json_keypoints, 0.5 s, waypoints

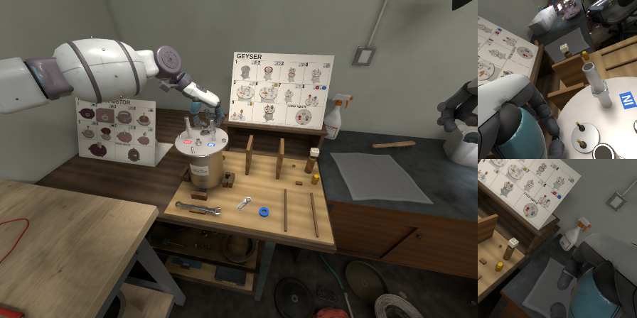R 637 -386 371, 0 1 -100, 98 19 0, 11, tips 24 36 133, 26 80 136, 9 54 93. L 818 247 227, 0 1 -100, -36 93 1, 1, tips 25 -42 134, 27 -71 135, 9 -55 87. Base. Head 11 40. Camera 226 16 581, 76 14 -64, 19 -98 0
{"right": {"points": [636.9, -386.5, 490.9, 622.0, -388.5, 370.9, 652.2, -382.6, 371.0], "thumb": [23.9, 36.2, 133.0], "index": [26.2, 80.4, 135.6], "middle": [8.7, 54.4, 93.0]}, "left": {"points": [818.2, 245.8, 346.9, 814.5, 256.3, 227.0, 822.0, 236.8, 226.9], "thumb": [25.0, -41.5, 133.6], "index": [27.1, -70.7, 135.4], "middle": [8.9, -55.0, 87.1]}, "base": [0.0, 0.0, 0.000], "head": [0.189, 0.694]}

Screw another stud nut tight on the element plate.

{"right": {"points": [637.2, -386.6, 490.7, 622.0, -388.7, 370.6, 652.6, -382.6, 370.7], "thumb": [23.8, 36.1, 133.0], "middle": [8.7, 54.4, 92.5]}, "left": {"points": [818.6, 245.5, 346.2, 815.0, 255.6, 226.2, 822.3, 237.0, 226.1], "thumb": [18.8, -50.1, 132.0], "index": [31.7, -64.0, 133.8], "middle": [8.9, -55.0, 87.3]}}
